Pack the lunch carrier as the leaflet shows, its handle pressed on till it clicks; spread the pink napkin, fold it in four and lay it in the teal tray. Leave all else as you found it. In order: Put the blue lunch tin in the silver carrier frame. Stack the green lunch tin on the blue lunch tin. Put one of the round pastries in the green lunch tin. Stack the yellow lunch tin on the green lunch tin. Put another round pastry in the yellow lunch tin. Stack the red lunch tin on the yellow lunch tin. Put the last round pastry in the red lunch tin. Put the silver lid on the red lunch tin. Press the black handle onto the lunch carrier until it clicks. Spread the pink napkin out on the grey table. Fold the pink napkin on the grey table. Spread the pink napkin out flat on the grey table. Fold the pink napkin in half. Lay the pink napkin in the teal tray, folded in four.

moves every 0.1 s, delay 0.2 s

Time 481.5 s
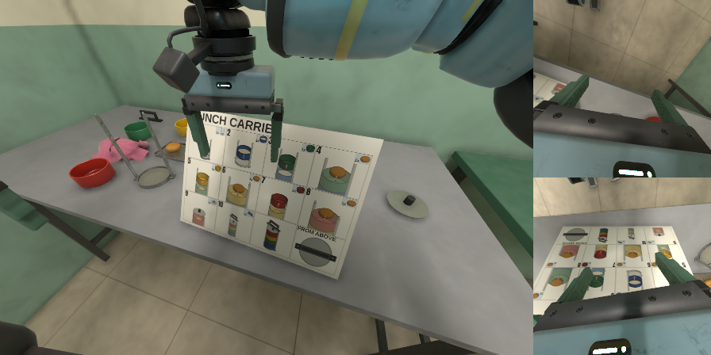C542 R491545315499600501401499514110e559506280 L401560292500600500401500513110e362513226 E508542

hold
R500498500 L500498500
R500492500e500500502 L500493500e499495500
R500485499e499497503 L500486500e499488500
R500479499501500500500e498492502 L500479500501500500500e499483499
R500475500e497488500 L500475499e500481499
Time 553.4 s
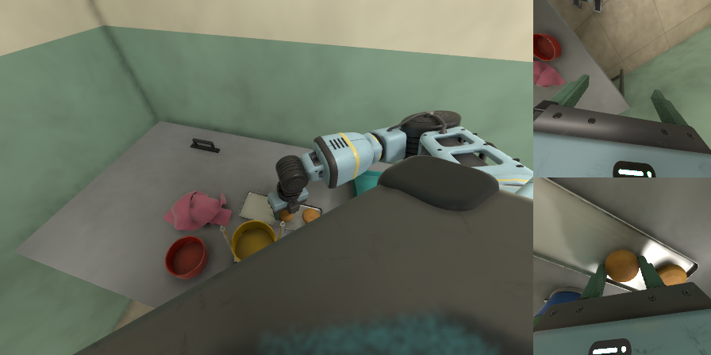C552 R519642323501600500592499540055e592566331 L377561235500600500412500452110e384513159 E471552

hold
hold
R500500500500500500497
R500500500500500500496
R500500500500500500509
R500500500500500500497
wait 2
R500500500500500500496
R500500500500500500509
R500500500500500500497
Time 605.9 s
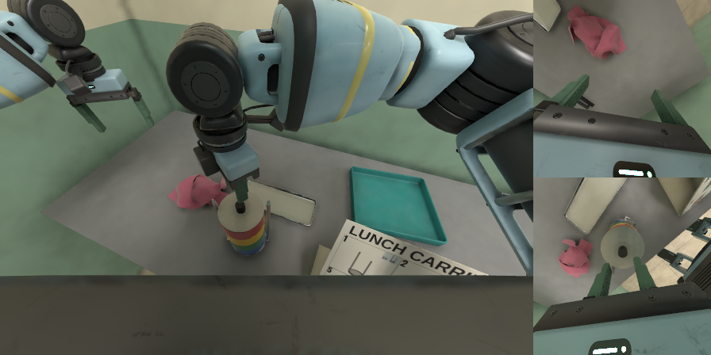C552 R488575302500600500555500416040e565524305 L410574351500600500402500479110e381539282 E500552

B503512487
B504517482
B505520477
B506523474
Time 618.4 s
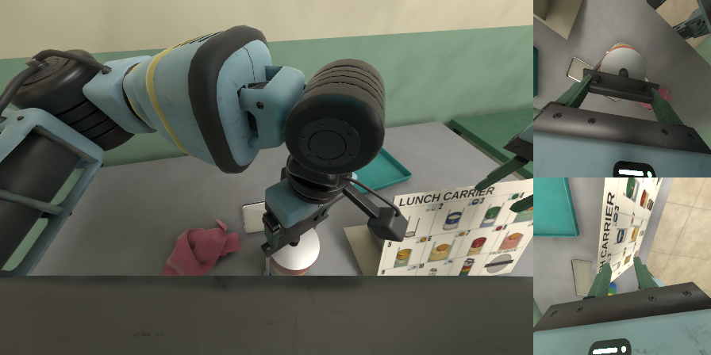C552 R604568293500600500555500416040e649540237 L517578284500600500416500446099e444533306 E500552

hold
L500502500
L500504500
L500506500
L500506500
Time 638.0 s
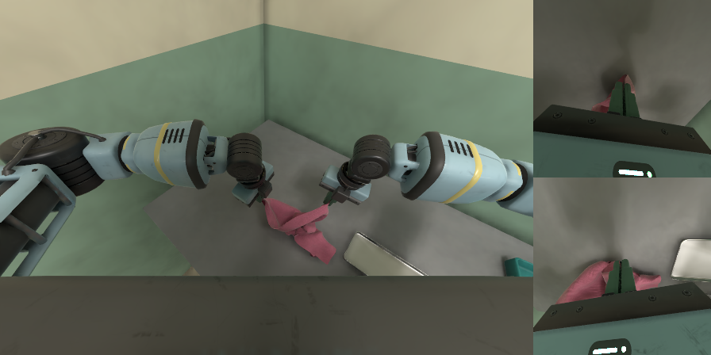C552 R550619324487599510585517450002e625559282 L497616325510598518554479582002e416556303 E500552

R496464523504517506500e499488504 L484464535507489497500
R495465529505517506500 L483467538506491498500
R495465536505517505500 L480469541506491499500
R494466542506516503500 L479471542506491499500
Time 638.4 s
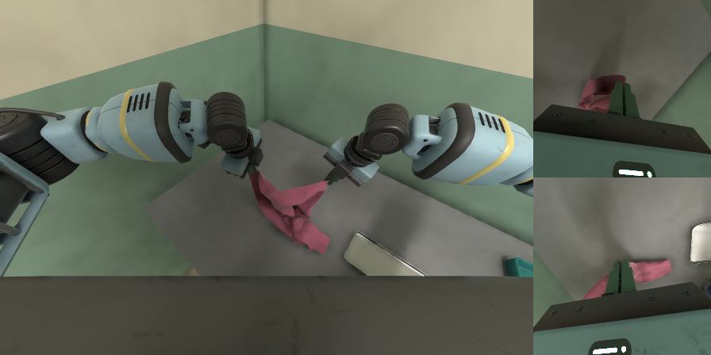C552 R549603333482596521568527432002e625553283 L491598338512595530537468587002e410548302 E500552

R493467546506516502500 L480471542506491499500
R493467547507516502500 L480471541506492499500e499486499
R493465549507516503500 L480470542507492499500e501485499
R494466548507516503500 L479471541507491499500e503487500
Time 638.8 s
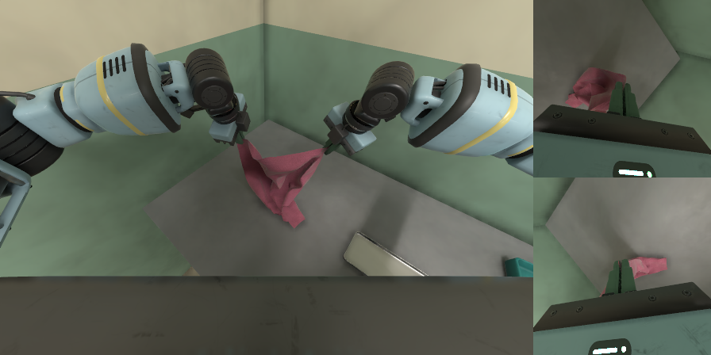C552 R546588349483593532548536420002e619548289 L483585355509592539525460588002e408542301 E500552

R494466548507516502500 L479470542507491498500e505489501
R494468547507516502500 L480472541506492498500e508489502
R494466548508516502500 L480470541506492499500
R495469544507515502500 L481473537506492499500
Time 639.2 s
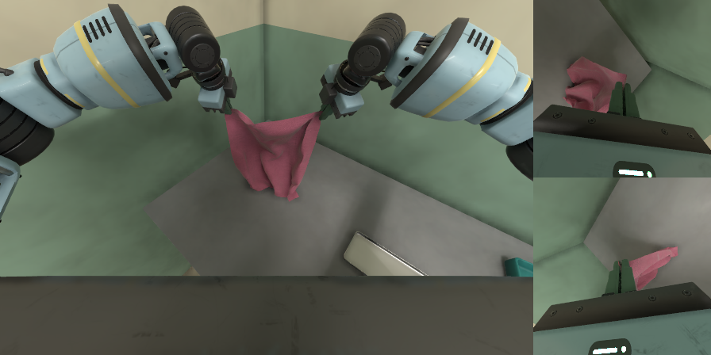C552 R543574370489589544526546415002e607542297 L474572373505587548513452587002e410537301 E500552

R496473539506513502500 L484477532505493499500
R497479529505510501500 L488483524504495500500
R498486519503506501500 L493489515503497500500
R499493509502503500500 L497494507
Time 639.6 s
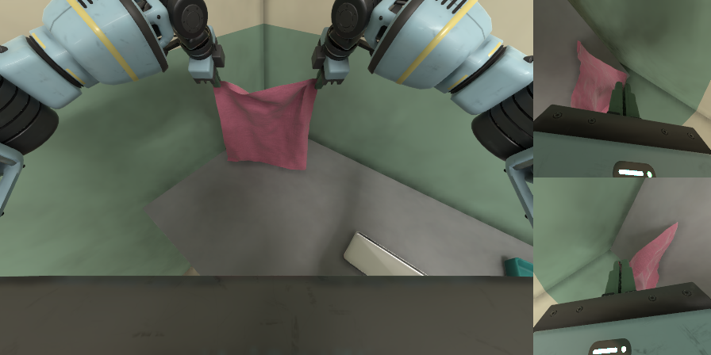C552 R541560389497584554506554416002e592535303 L465561389501584555502445584002e415532302 E500552

hold
L500500500500499500500
R501501500
hold
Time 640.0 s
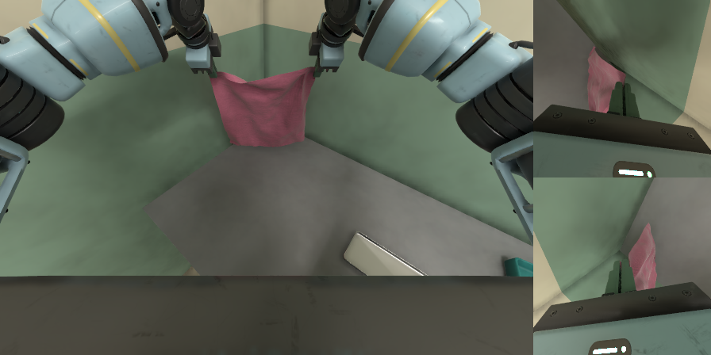C552 R540556394500582557501557418002e586533304 L464557393500582557500443582002e417531303 E500552

hold
hold
hold
hold
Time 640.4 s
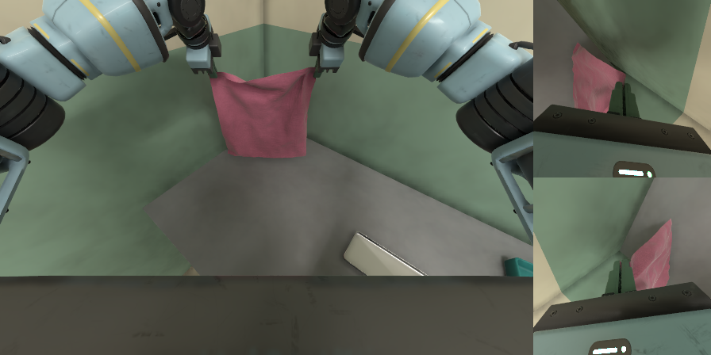C552 R541557394500582557501557418002e586533304 L463557393499582557499443582002e418531303 E500552

hold
hold
hold
hold
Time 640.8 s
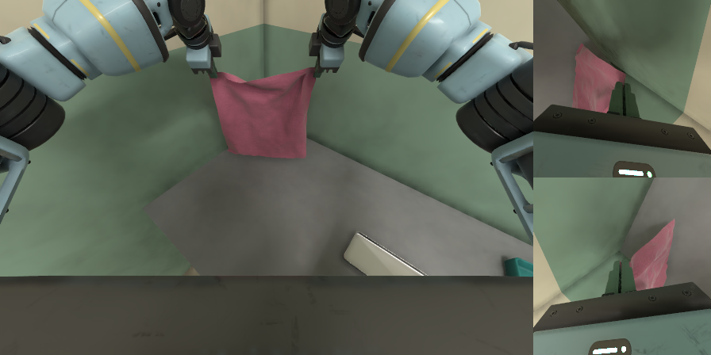C552 R541557394500582557501557418002e586533304 L464558393499582557499443582002e418531303 E500552

hold
hold
hold
hold
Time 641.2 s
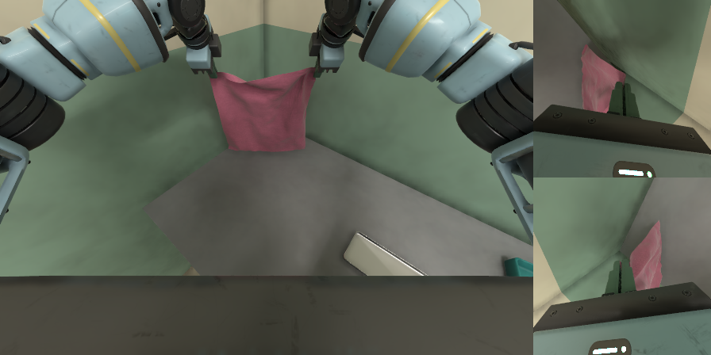C552 R541557394500582557501557418002e586533304 L464558393499582557499443582002e418531303 E500552

hold
R500509495e508502498 L500509495
R500518488 L500518488
R500525475498500501500 L500525475498500500500
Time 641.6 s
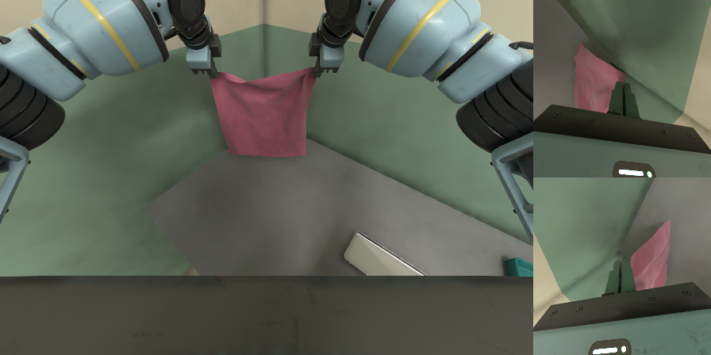C552 R541557394500583557501557418002e586533304 L463558393499582557499443582002e418531303 E500552

R500525463497500501500 L501525463497501500500e473509491
R501525454496500500500 L500526454496501500500e471508489
R501524450495500500500 L500524451495500499500e474507489
R501525451494500500500 L499526451494500499500
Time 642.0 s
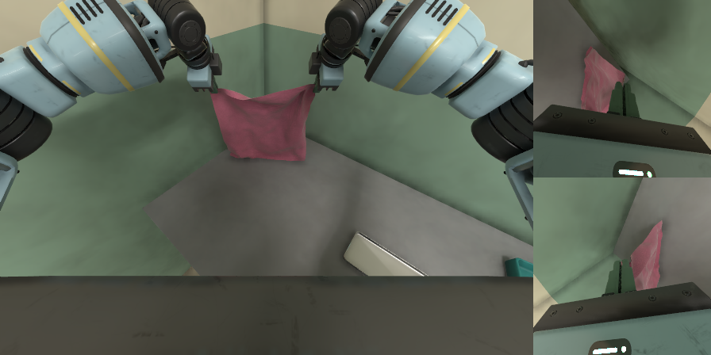C552 R541566384499583555500555417002e596537302 L464567383499583555500445583002e409535300 E500552

R501527452493500500500 L499527452493500500500
R501530454493501500500 L499530454493500500500
R501531455493501500500e516511491 L500532455493500500500
R500534457493500500500e513511492 L500534457493500500500
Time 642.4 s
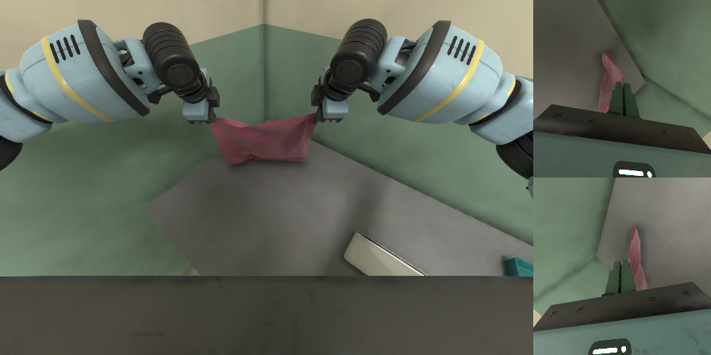C552 R541577363499587549501549413002e607542297 L463578363500587549500451587002e398539296 E500552

R500535458493500500500 L500535459492500500500
R501537459492500500500 L500536460492500500500
R501537460492500500500 L500537460493500500500e492514494
R501537461493500500500 L499538461493500500500e493514494
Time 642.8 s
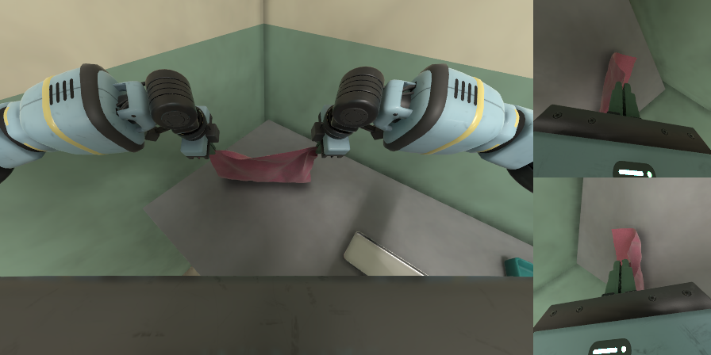C552 R541591345499591541500541409002e613548294 L463592344500591541500459591002e392546292 E500552

R501538461493500500500 L499539461492500500500
R501539462493500500500 L500539462493500500500
R501540462492500500500 L500540462493500500500
R500539462493500500500e503518493 L500540462493500500500
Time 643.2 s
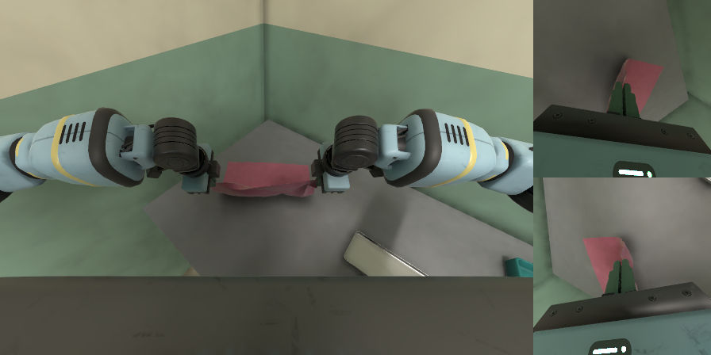C552 R542607328499595531500531405002e616556290 L463608327500595531500469595002e389552289 E500552

R500538461493500500500e502517493 L500538461493500500500
R500537461493500500500 L500536461493500500500
R500536461493500500500 L500535461493500500500
R500531465494500500500 L500532465494500500500
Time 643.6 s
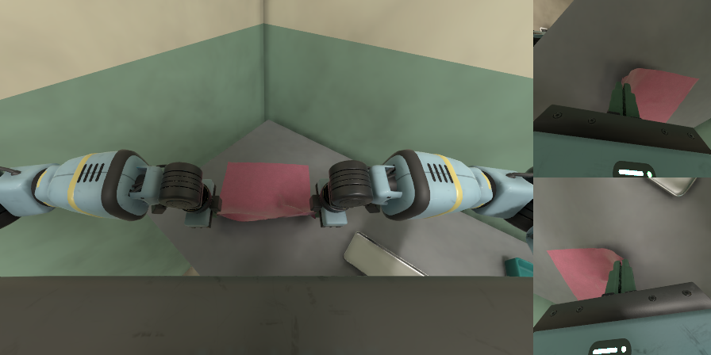C552 R542624311500598521500521402002e618564287 L463625311500598521500479598002e388562287 E500552

R500525470496500500500 L500526470496500499500
R500519477 L500519477
R500513484498500500500 L500513484498500500500e501506498
R500506493 L500506493
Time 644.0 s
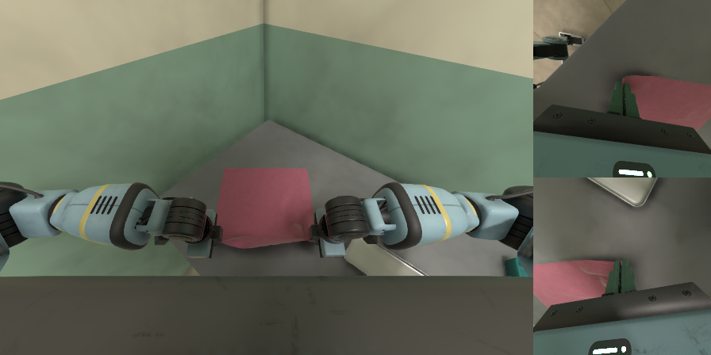C552 R542638296500599513500513401002e618573283 L463639296500599513500487599002e388570283 E500552

hold
R500500500
hold
hold
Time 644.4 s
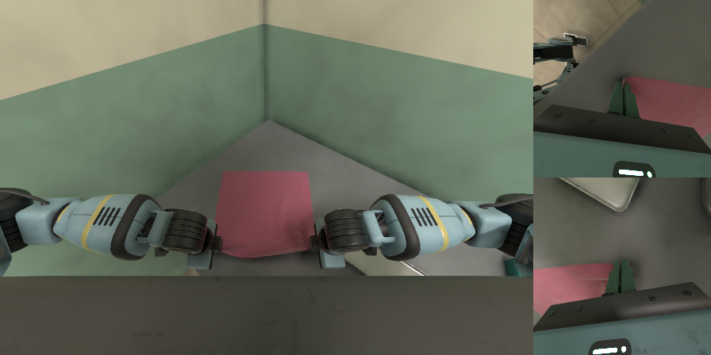C552 R542642292500599512500512401002e618575282 L463642292500599512500488599002e388572283 E500552

R500500500500500500524 L500500500501500500524
hold
hold
hold
R500500499 L500500499
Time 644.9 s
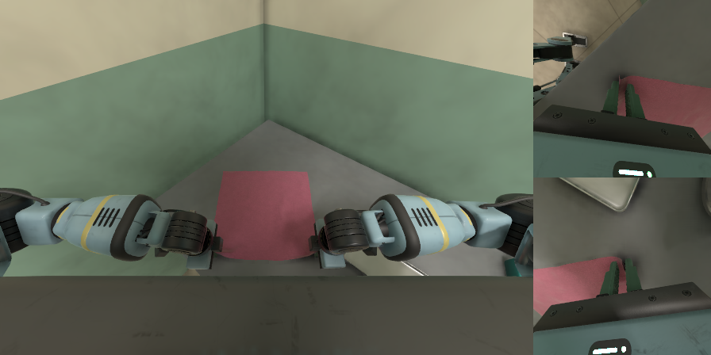C552 R542641292500599512500512401020e618575282 L463642292500599513500487599020e388572283 E500552

R500499495 L500499494
R500496489 L500496489
R500487486 L500487487
R500477490500500500506 L499477491499500500506
